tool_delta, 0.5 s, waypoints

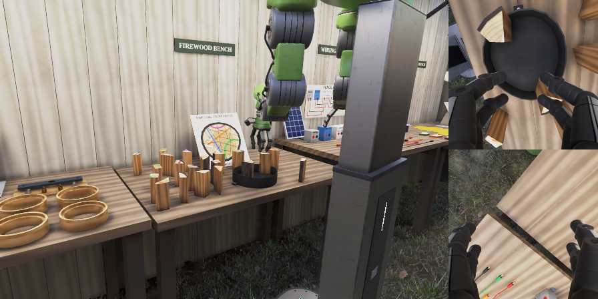R 624 233 1495, 0 100 -1, -97 0 22, 126, tips 18 -74 147, 18 74 147, -18 74 147, -18 -74 147. L 180 319 1308, -1 100 -1, -38 0 92, 45, tips 19 30 147, 18 -31 146, -18 -30 146, -18 30 147. Base. Camera 484, 1 25 97, 100 -2 0

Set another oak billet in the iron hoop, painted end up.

R501502499500500499500r500500500 L521498501500500495489t500496500i500505499m500505500r500495500 B500500500
